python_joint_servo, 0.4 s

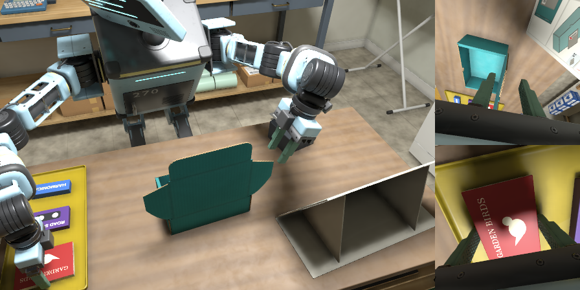R joints 125 44 -88 57 88 -92 -76, 651 -422 17, 0 -1 -100, -100 2 0, 95. L joints 140 15 -71 33 100 -107 -64, 675 181 231, -2 -36 -93, 100 1 -3, 41. Torso joints 278. Base. Camera 1186 -169 815, -68 26 -68, 34 94 1
right.servo_j([2.181, 0.767, -1.528, 0.995, 1.543, -1.611, -1.320])
right.gripper.move(0.095)
left.servo_j([2.437, 0.264, -1.246, 0.569, 1.744, -1.875, -1.124])
left.gripper.move(0.041)
torso.move(0.278)
base.move(0.000, 0.000, 0.000)

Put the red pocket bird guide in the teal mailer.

right.servo_j([2.270, 0.769, -1.522, 1.126, 1.580, -1.701, -1.189])
right.gripper.move(0.091)
left.servo_j([2.430, 0.265, -1.248, 0.570, 1.744, -1.871, -1.125])
torso.move(0.281)
